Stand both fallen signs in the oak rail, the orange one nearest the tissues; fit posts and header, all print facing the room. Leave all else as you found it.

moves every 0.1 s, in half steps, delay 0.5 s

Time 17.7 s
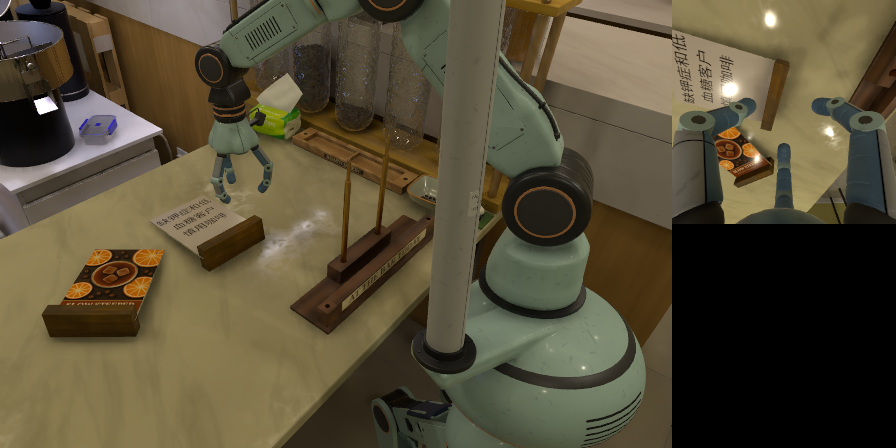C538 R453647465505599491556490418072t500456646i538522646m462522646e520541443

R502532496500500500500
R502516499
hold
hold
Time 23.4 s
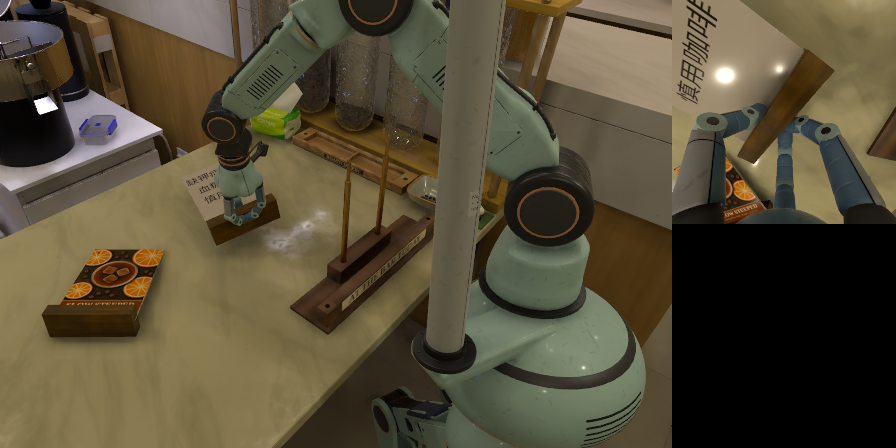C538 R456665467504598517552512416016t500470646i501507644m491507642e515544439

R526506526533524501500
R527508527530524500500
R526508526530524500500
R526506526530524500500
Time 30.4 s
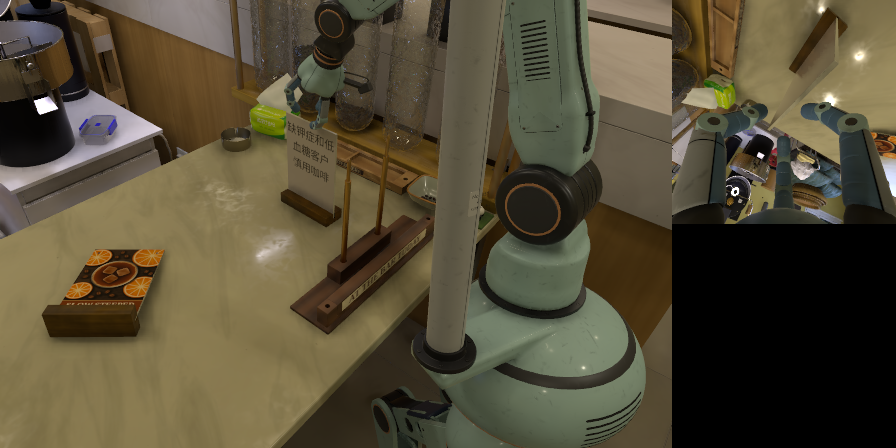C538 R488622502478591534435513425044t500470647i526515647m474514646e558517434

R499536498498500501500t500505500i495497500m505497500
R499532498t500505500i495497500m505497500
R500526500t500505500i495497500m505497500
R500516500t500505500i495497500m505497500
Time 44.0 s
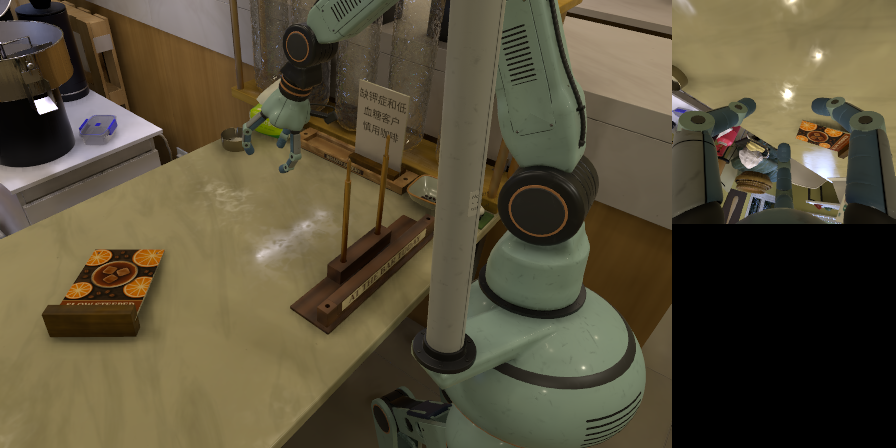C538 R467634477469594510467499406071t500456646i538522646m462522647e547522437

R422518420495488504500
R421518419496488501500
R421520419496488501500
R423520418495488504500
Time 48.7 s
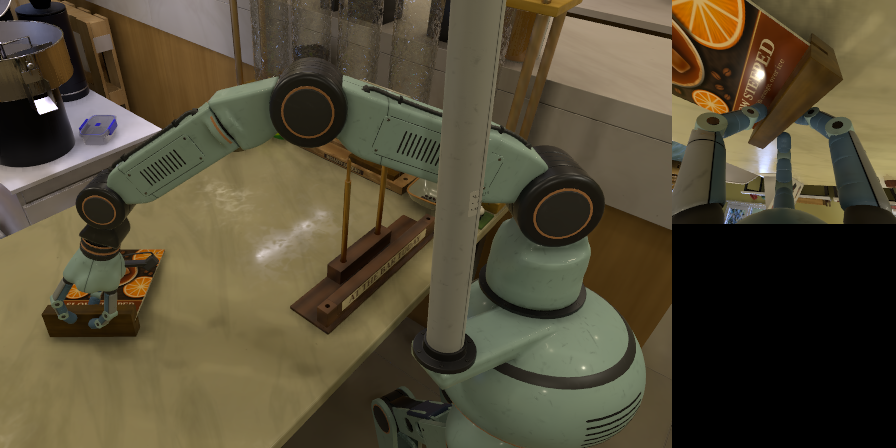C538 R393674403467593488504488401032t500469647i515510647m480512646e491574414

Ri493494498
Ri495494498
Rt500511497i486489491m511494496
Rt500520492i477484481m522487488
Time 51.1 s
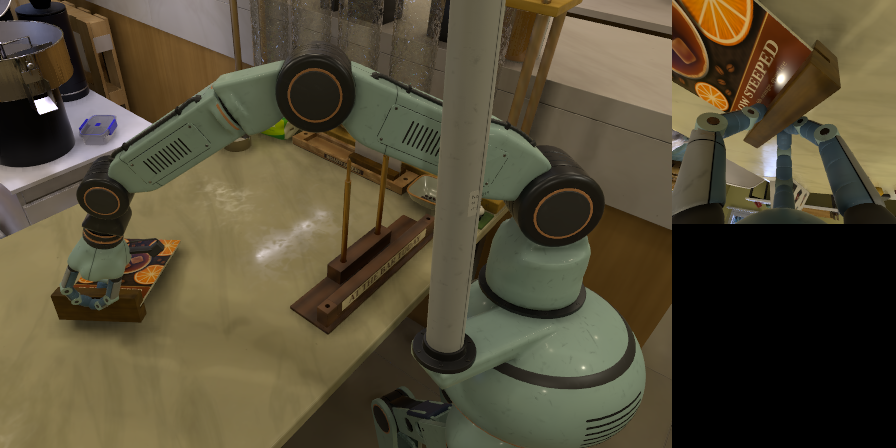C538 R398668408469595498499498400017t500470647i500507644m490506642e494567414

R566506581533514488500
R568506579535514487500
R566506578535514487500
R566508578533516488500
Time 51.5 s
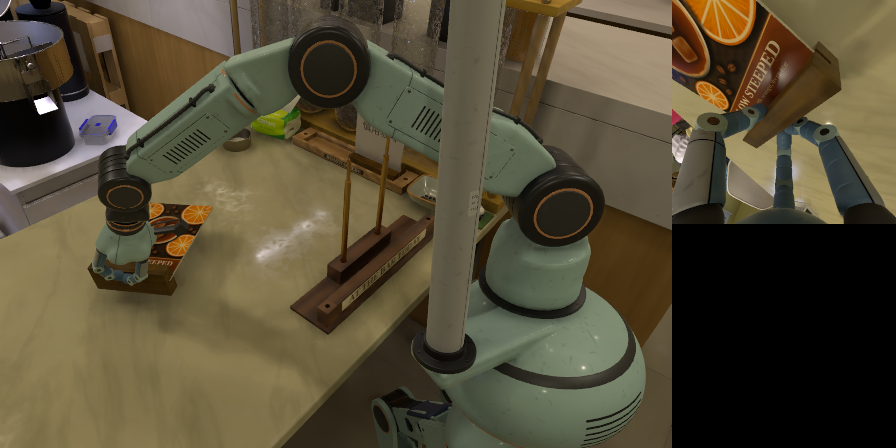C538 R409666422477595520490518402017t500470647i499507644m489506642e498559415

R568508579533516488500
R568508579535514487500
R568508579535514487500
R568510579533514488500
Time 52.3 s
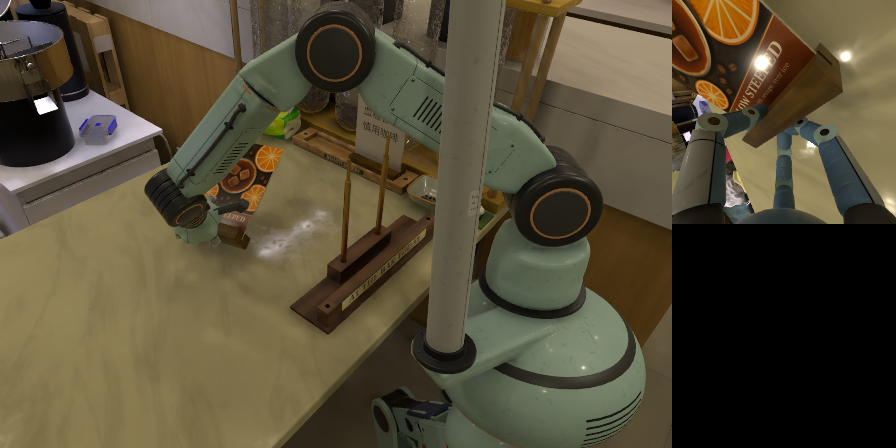C538 R438669457500578563479562424018t500470647i499507644m489507642e499557421

R563512573529512489500
R552518561526510491500
R540524548521508492500
R529530533515506494500
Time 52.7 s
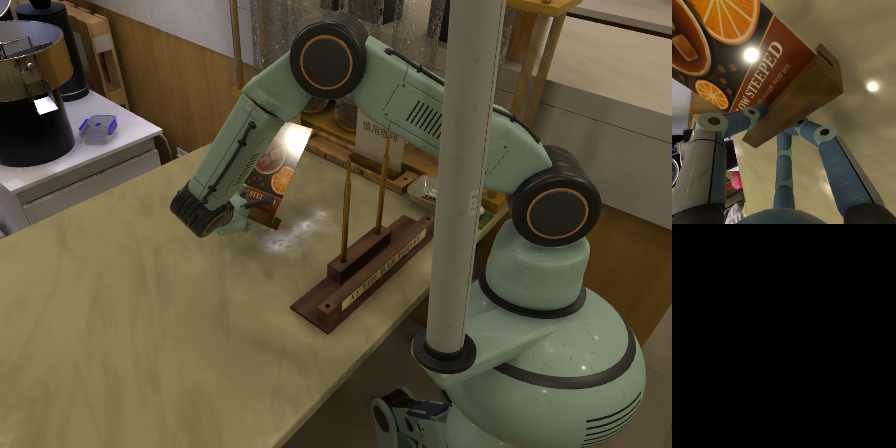C538 R453670475513561579478579443018t500470647i499507644m489507642e497563426

R522530524511504495500m520488486
R517528520508504497500
R512520513506502498500
R506512505
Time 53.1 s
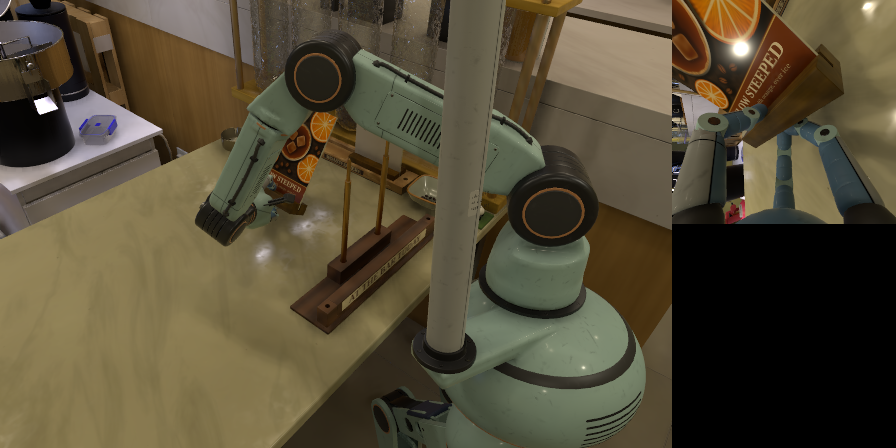C538 R466673491524542587479590462018t500471646i499508644m489507642e496572434

hold
R500500500502500499500
hold
hold
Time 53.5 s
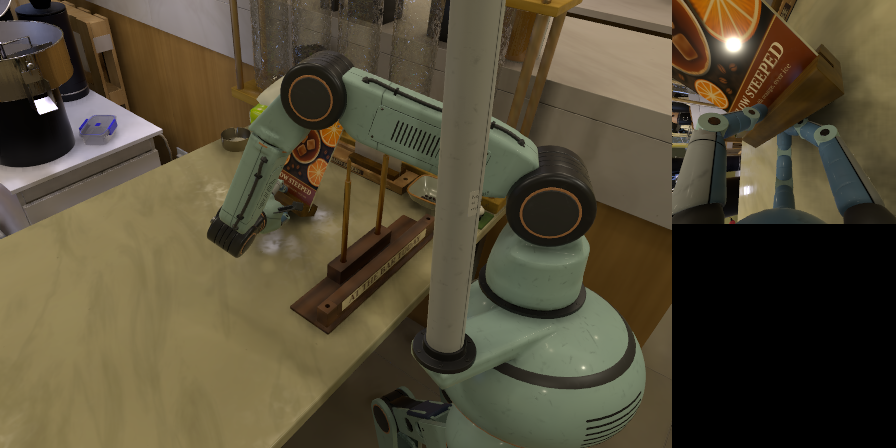C538 R471679497529534590481594471018t500471646i499508644m489507642e494581438

hold
R500500500500500497500t500522491i484482484m515491491
R500502500t500518493i488484488m512493494
R497504500496500498500t500516494i491486491m509494496
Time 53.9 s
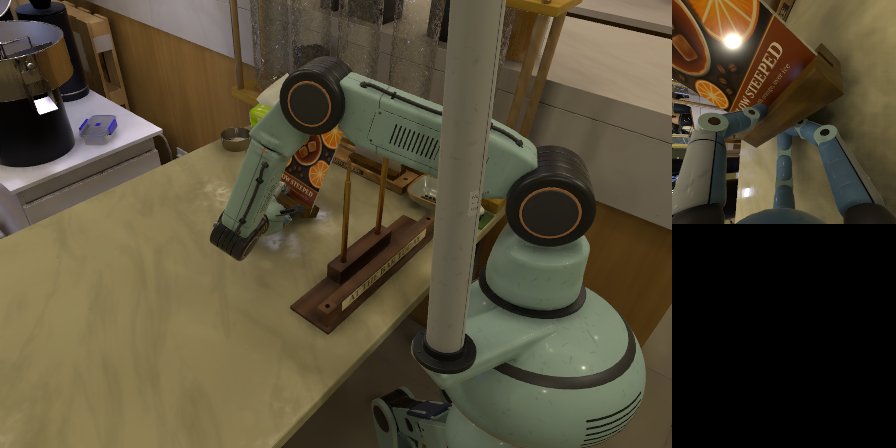C538 R472680498529533590481594472018t500471646i499508644m489507642e494582438

R496504498490500500500t500514495i493487492m507495497
R494502495486500505500t500513495i494488493m505496497
R491500491484500512500t500512496i494489494m504497498
R490500490483500515500t500511496i495490494
R491502491482500516500i494490495m503498499
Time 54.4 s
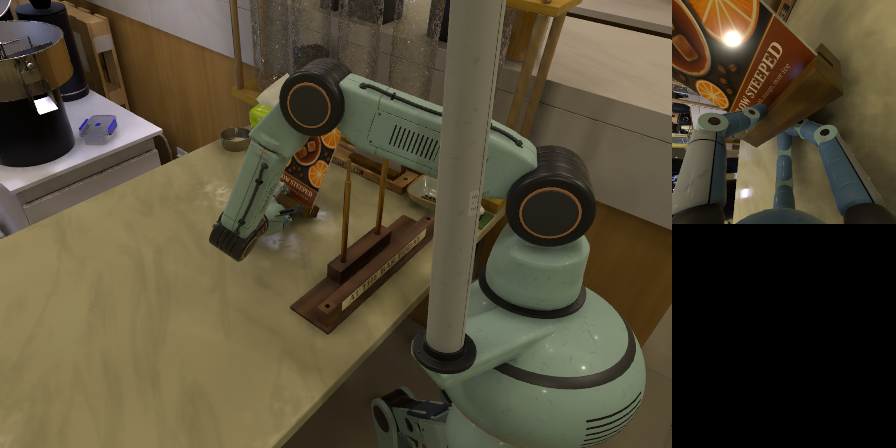C538 R472681498529532590482594472018t500471647i499508644m489507642e494583438

R491502491482500516500i494491495
R491500491482500516500t500511497m502497499
R492500493482500516500m502498499
R492500493483500517500t500510497
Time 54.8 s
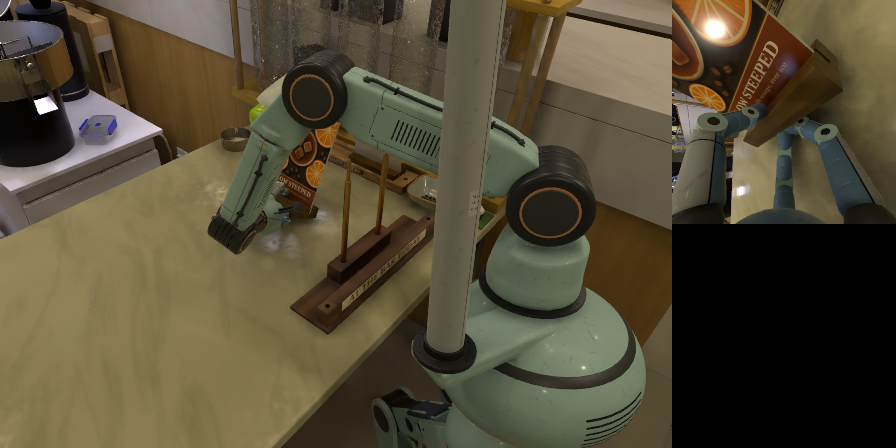C538 R470682497528542586479590463018t500470647i500507645m488507643e495579438

R494504492483498517500i494489494
R494504495482498516500i496491495
R495500496485500511500t500504499i502494497m497502501
R495500494490500507500t500499501i515502500m489507503
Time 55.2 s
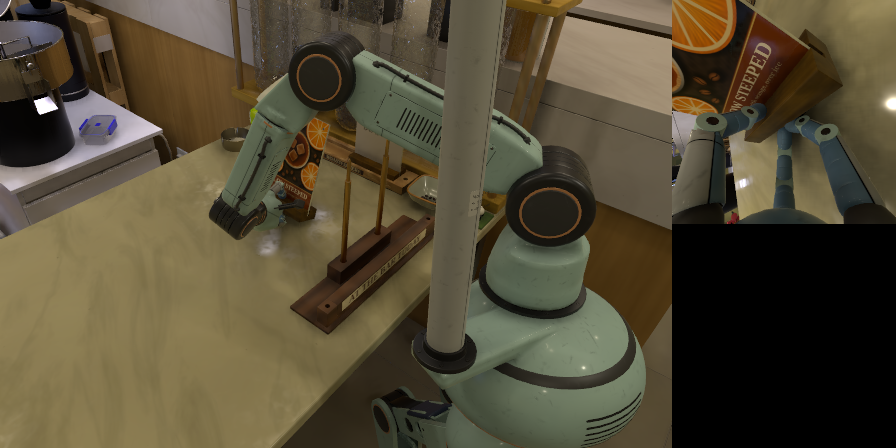C538 R469682495523555580469582452020t500469646i502509646m489507643e498572439

R494498492494500505500t500495501i523509500m483510503
R492492493t500495501i523509501
R492490493i518509501
R494488492i515508501
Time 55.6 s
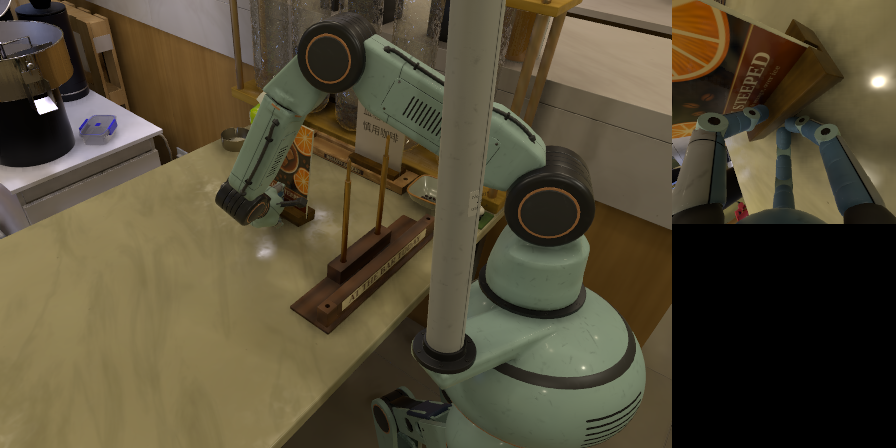C538 R467683493515567573460571442017t500472645i503509647m489506643e501565441

R493482490i511508501
R490472490t500501500i504504501
R489456491498500501500t500504499i493497499m504498499
R491440491495502506500t500508498i487492498m508495498
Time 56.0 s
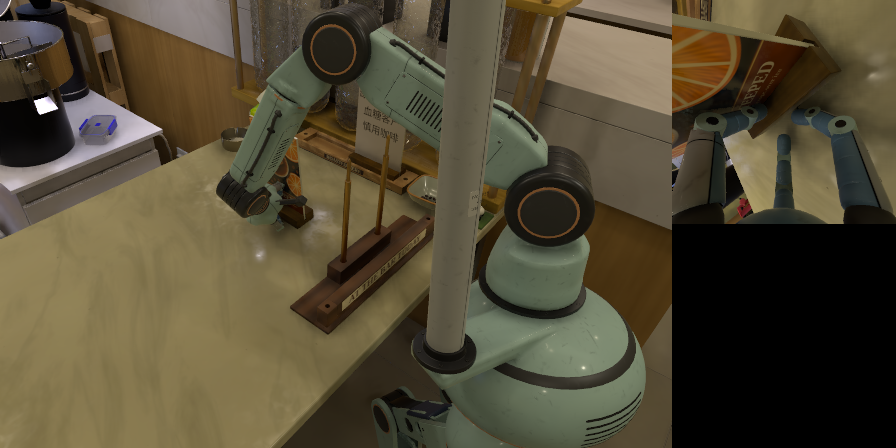C538 R466682492512571570457567439039t500469646i519511645m475514646e502563441

R495420496491502511500t500502500i496498500m502499501
R500404503487502517500t500501500m500500501
R502394506484502519500t500497501i503502501m497502501
R502394506484502519500
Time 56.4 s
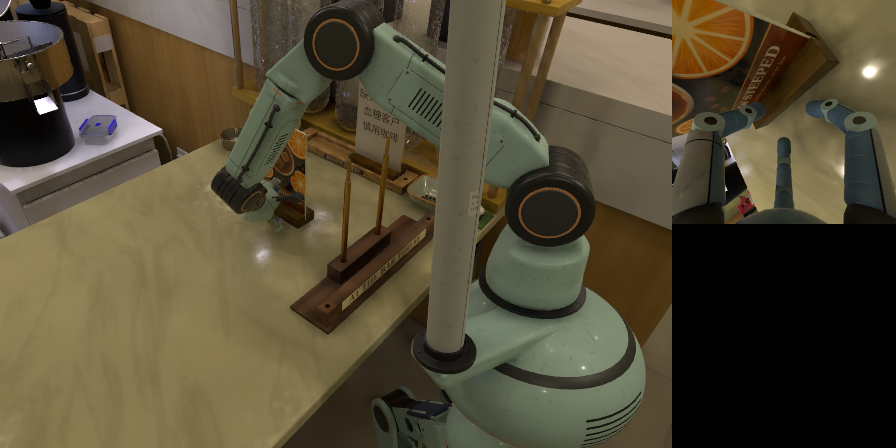C538 R464678490512571569457567439053t500467647i533519646m472516646e503560439

R499394506484504522500
R503398508484504522500
R507406512484502522500
R513418518482502523500
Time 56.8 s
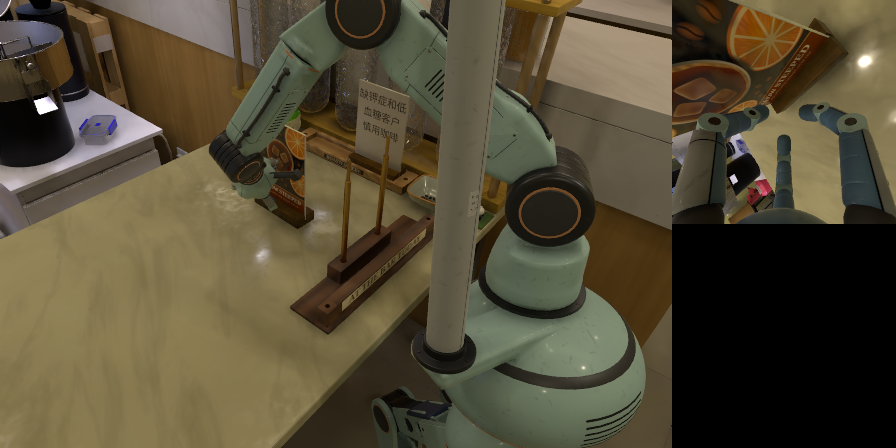C538 R462661489507576565452559436041t500472646i525515646m476514646e512546437

R523434525480504524500
R531450532480504524500
R534470537484502519500
R531484536488500514500
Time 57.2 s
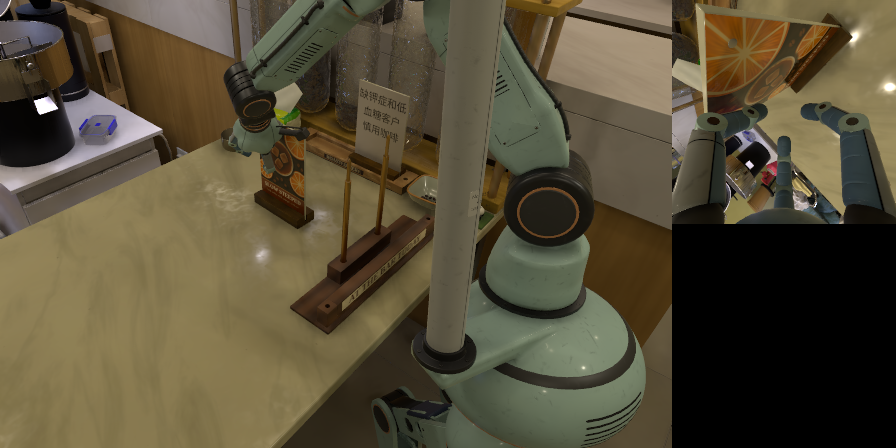C538 R462638490495583555442542431044t500470646i526515646m474515646e529530436

R523494525493500508500
R512500513
hold
R501500502500502500500
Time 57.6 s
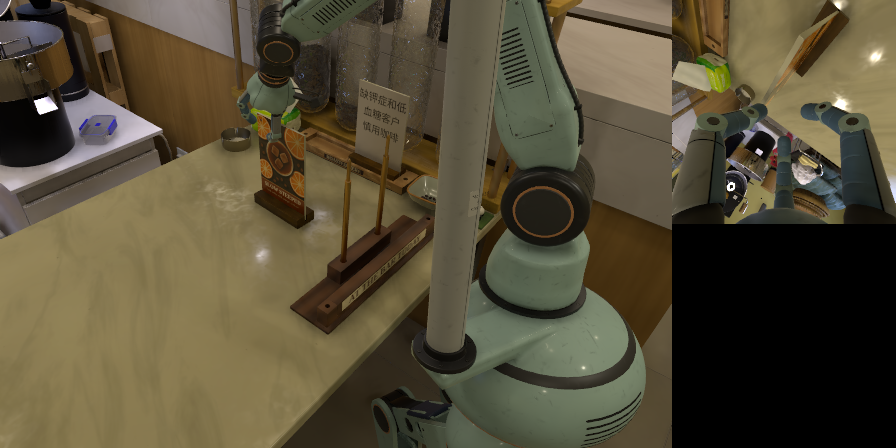C538 R466624495481588543434521428045t500470646i526515646m474515646e544522435

hold
hold
R500504500
R499508498t500505500i497498500m504498500
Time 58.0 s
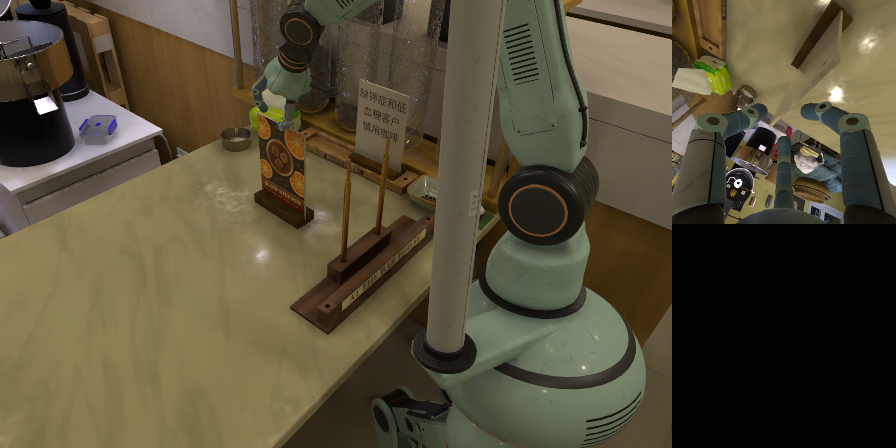C538 R471622500475589538433513427045t500470646i526515646m474515646e549520436

R500518497
R499528496500498500500t500505500i496498500m504498500
R500534497t500505500i496498500m504498500
R500536497t500505500m504498500
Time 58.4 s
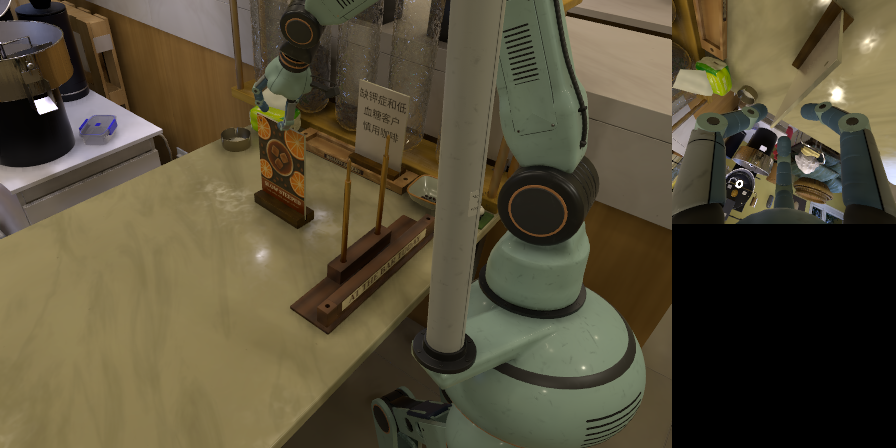C538 R471622500476589538433513427045t500470646i526515646m474515646e549520436

R502532499498500501500t500505500i497498500m504498500
R500524500t500505500i497498500m504497500
R500516500t500505500i497498500m504497500
Rt500505500i496498500m504497500
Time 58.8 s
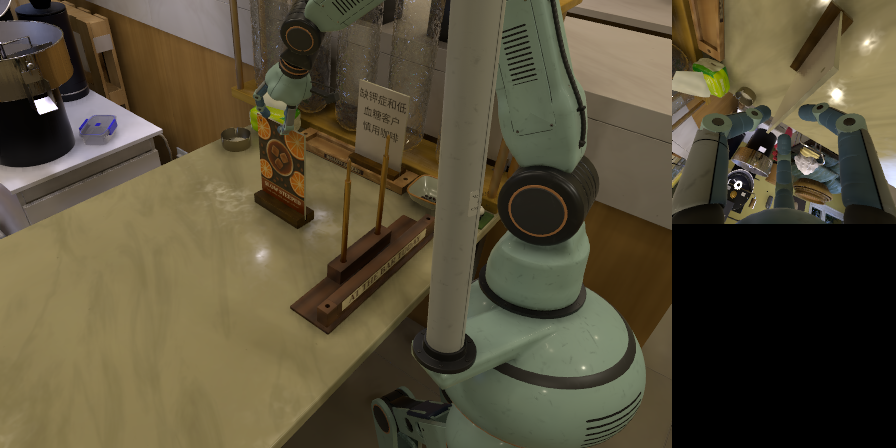C538 R471626500475589538433513427037t500475646i523514646m477513646e548521437

R500502500t500505500i496498500m504498500
Rt500505500i496498500m504498500
Rt500505500i496498500m504498500
Rt500505500i496498500m504498500
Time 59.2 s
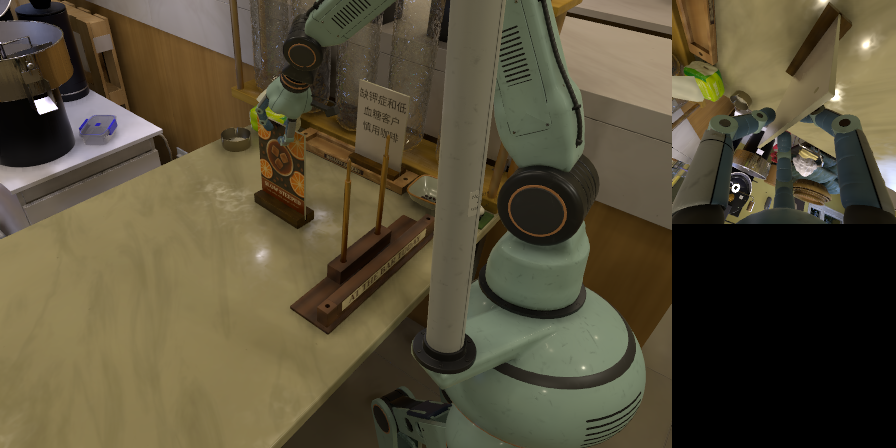C538 R471632499475589537433512427026t500481647i520512646m482511646e545523439

Rt500499500i496497500m504497500
Rt500499500i496497500m500499500
Ri495497500
Ri495497499
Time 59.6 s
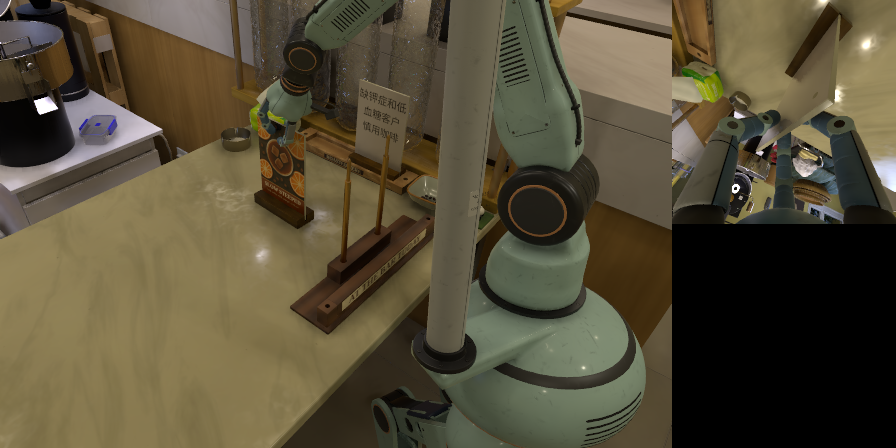C538 R471633499475589537433512427015t500487647i516509646m486508646e545523439

Ri495496499
Rt500501499i495496499
Ri495496499
Rt500506497i494495496m505497497
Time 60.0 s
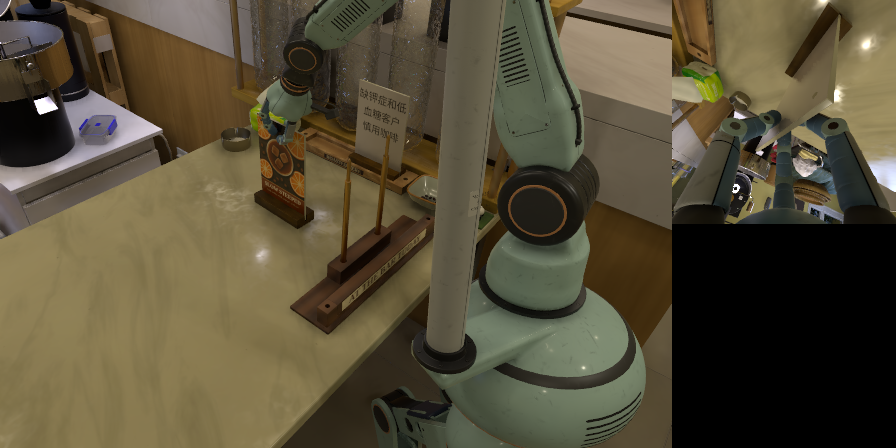C538 R471633499475589537433512427010t500487647i512507647m489507647e545523439

Rt500515493i484489488m517491490
Rt500523487i475484478m526486481
Rt500525484i474482476m525485480
Rm524485480
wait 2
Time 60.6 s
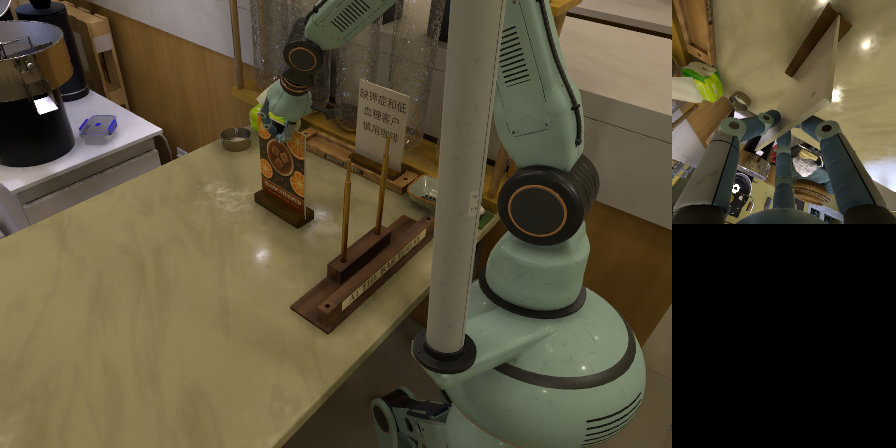C538 R471633499475589537433512427007t500487647i507506648m489506646e545523439

R500496500t500523485
R501492502
R504480509
R509468519
R511466536
R514472557497498500500i475482477
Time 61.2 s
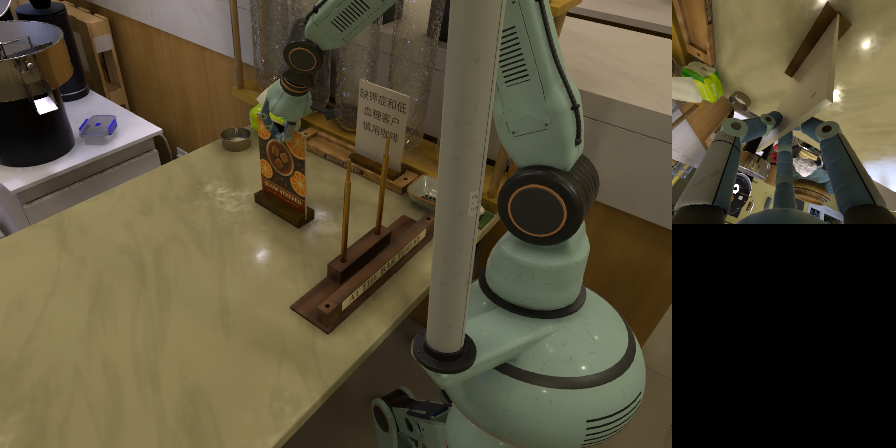C538 R471633499475589537433512426001t500490646i505505646m494505644e545523440

R515478578497496500500
R517484594497496500500
R517486601496496501500
R517486601494496499500
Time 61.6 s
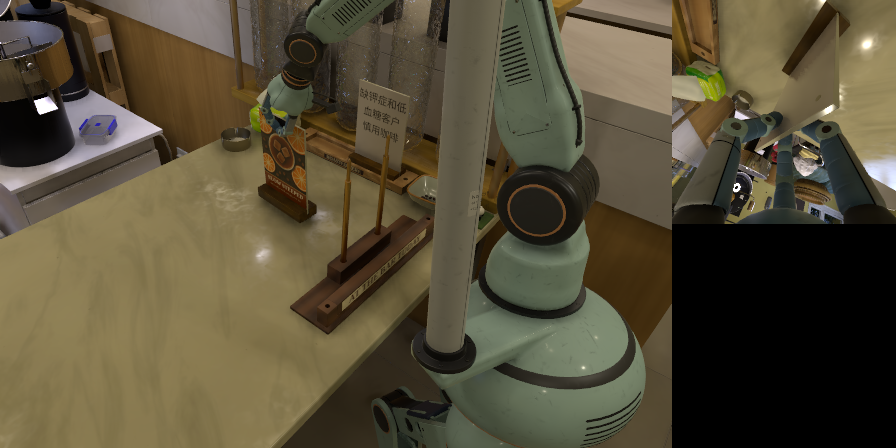C538 R472630501475589537433512426000t500490646i504506645m494505644e547522439

R518486603
R518488603497498500500
R521488596497496500500
R524490591497496500500
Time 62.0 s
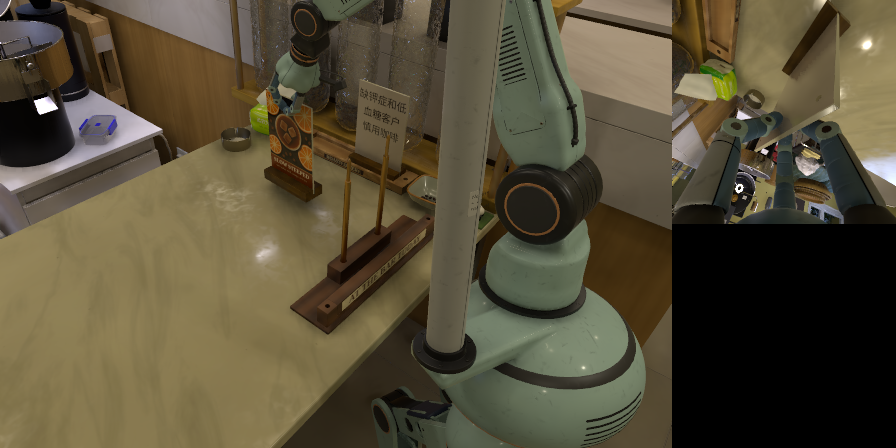C538 R475625517474590534435510425000t500490646i504505645m494505644e547525445

R532494581498498501500
R538500566
R540500552
R536500543
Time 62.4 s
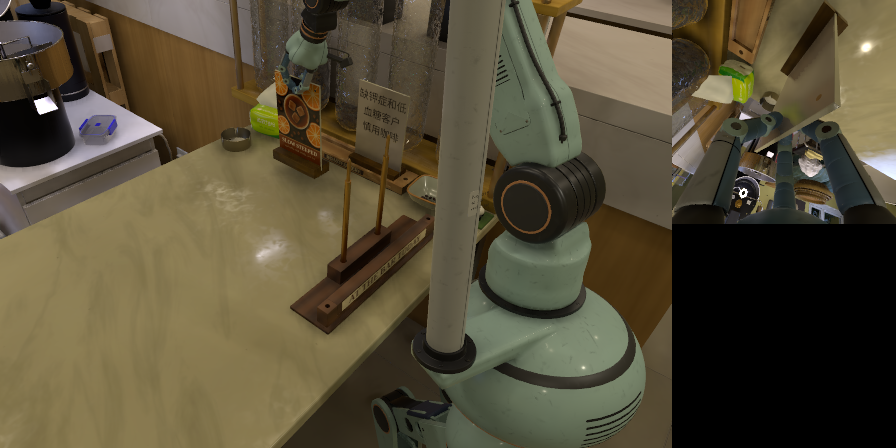C538 R478623540474592530437507423000t500490646i504505645m494505644e544533457

R524502527
R512500513
hold
hold
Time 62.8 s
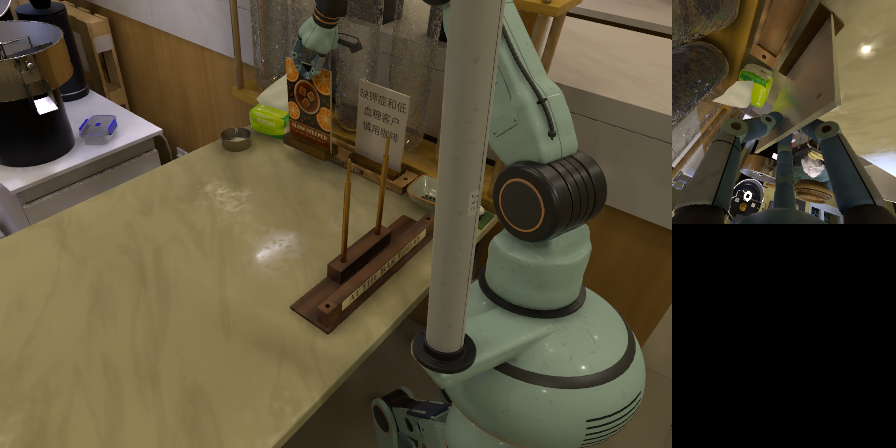C538 R485622558473592527438505422000t500490646i504505645m494505644e545542468

hold
hold
hold
hold
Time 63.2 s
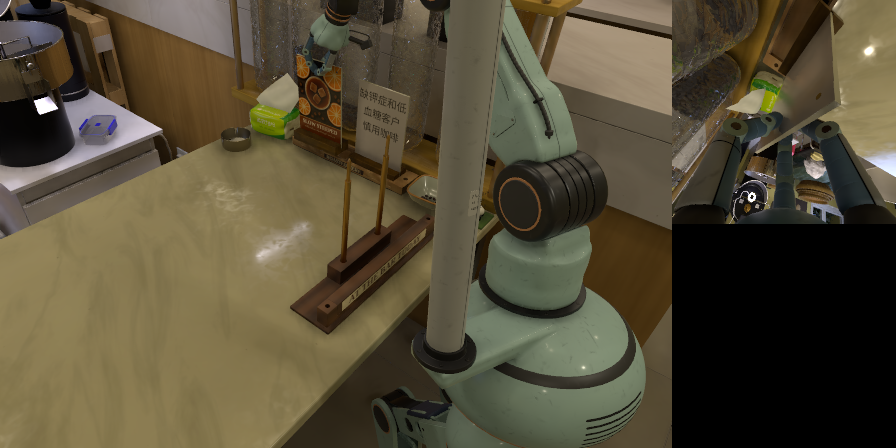C538 R490623564473592528438505422000t500490646i504505645m494505644e546545471

R503498500
R505500504
R509500509499500498500
R515500514
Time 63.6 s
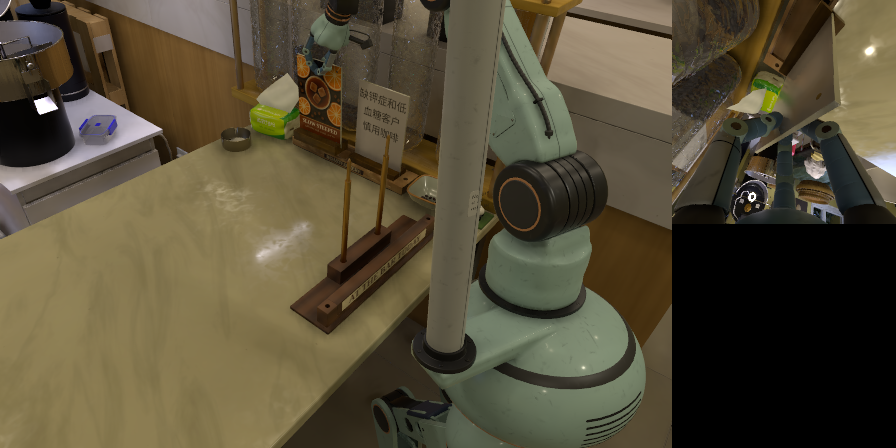C538 R490622564473592528438505422000t500490646i504505645m494505644e546545471

R521502519
R525502521499500498500
R524502520
R516500515
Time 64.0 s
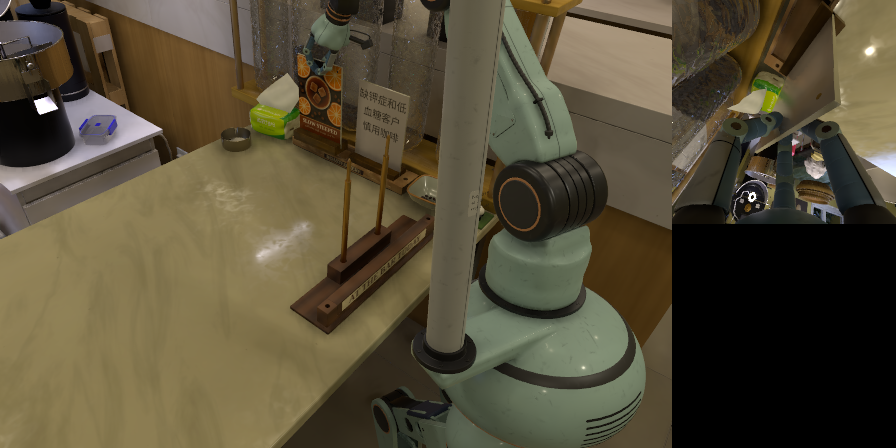C538 R491623565473592528438505422000t500490646i504505645m494505644e546545472

R513500511
R508504507
R504508502
R502512499
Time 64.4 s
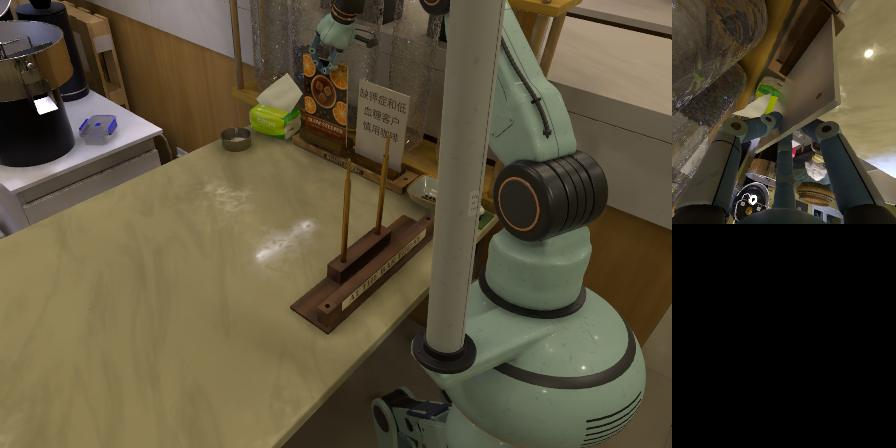C538 R495623569474593527438505422000t500490646i504505645m494505644e547548474

R499514498
R497510502
R494506505
R495502504
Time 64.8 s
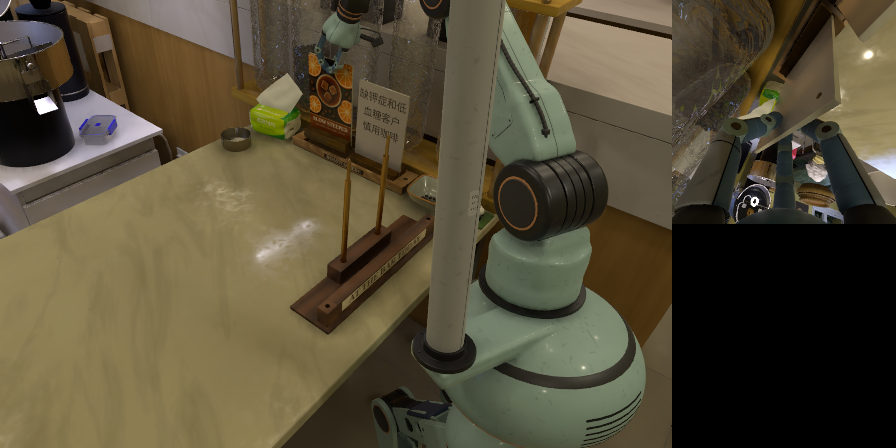C538 R497624571474593527438505422000t500490646i504505645m494505644e548549476

R500504500501500502500
R505506496502500503500
R510508493505500504500
R510508490505500504500
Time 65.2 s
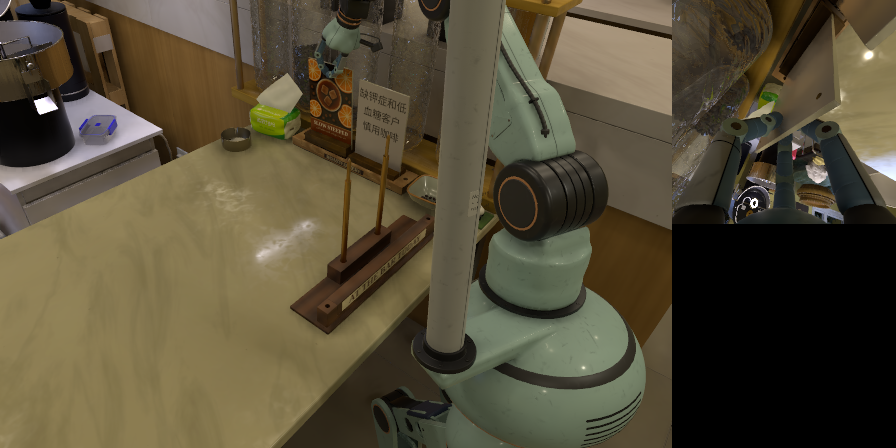C538 R497627571474593527438505422000t500490646i504505645m494505644e548550477

R510506490504500505500
R510504493
R506500495
R503500498
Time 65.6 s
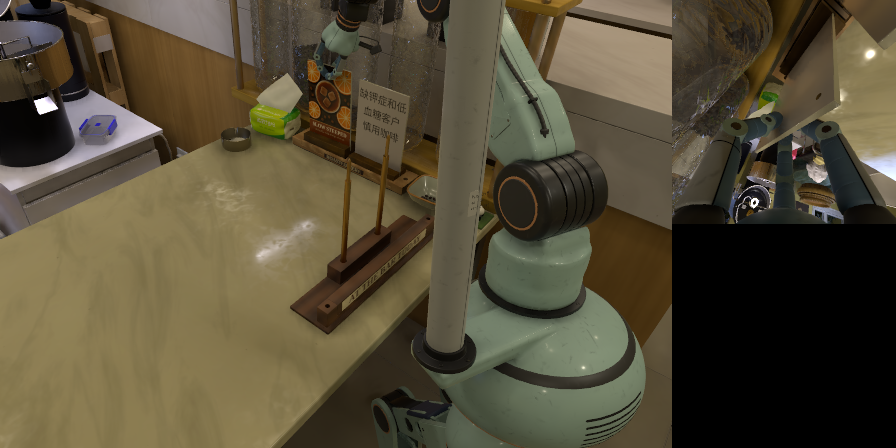C538 R497629572473592527438505422000t500490646i504505645m494505644e548550477

hold
hold
R500500500t500512493i486490490m513492491
Rt500501500i499500500m501500500
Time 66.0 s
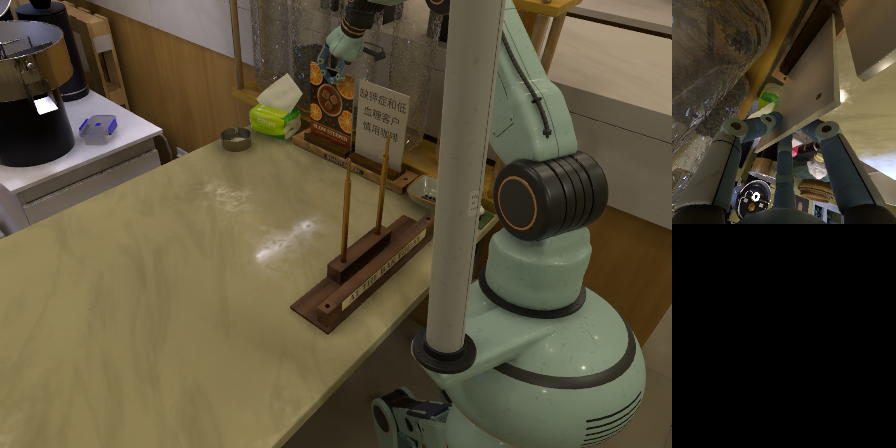C538 R499630570470591530438506422000t500490646i504505645m494505644e550547475

Rt500498500i502501500m498501500
R500500497t500496500i503502500m497502500
Rt500490499i511505499m491505500
Rt500480499i518508500m484508501
Rt500485500i517507501m485507502
hold
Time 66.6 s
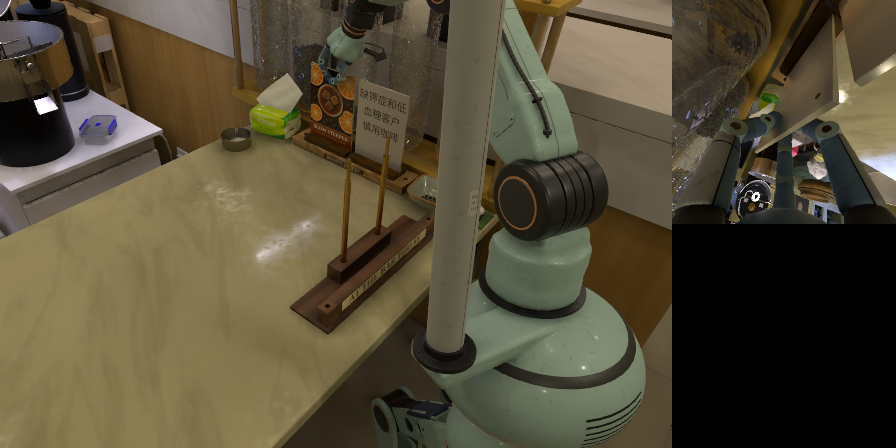C538 R499631570470591530438506422002t500489646i505506646m493505645e550547475

Rt500499501m495502501
hold
hold
Ri501500500
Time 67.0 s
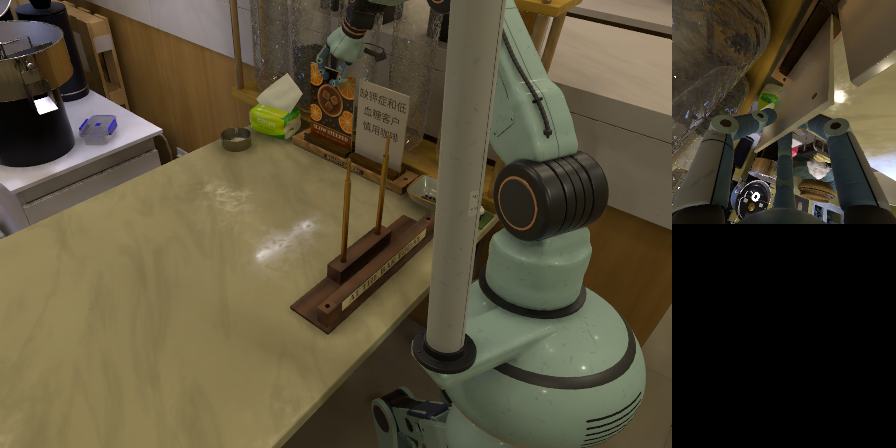C538 R499630570470591530438506422023t500478646i514510646m485510645e550546475

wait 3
R500498500
R499496498
R498490497
R496474495
R495460494m499501500
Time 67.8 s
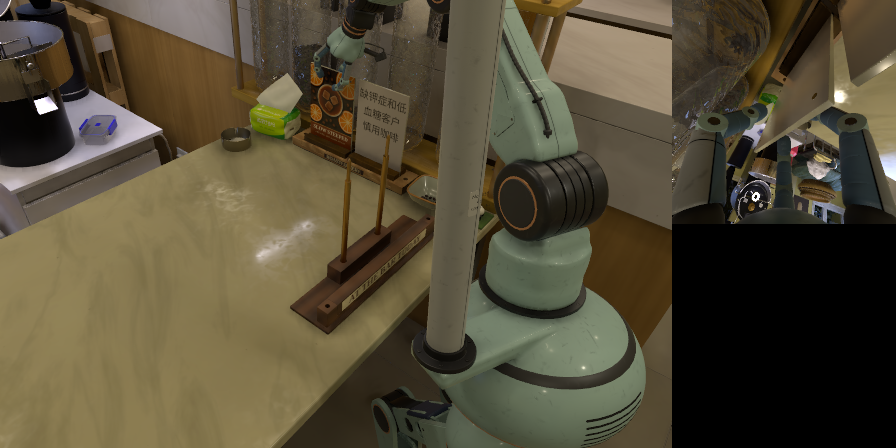C538 R499631570470591530438506422043t500470647i526515647m475515646e550547475

R496450481498502501500
R496450464495506504500
R496460436491512504500
R495476412486516505500
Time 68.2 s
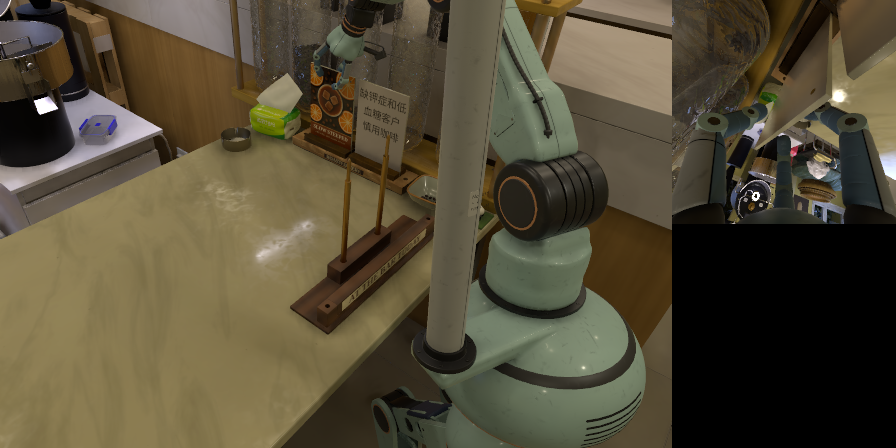C538 R499629569470591530438506422043t500470647i526515647m475515646e550546474

R496484396485520506500
R496488389483520507500
R496488389482520506500
R496488389482522506500
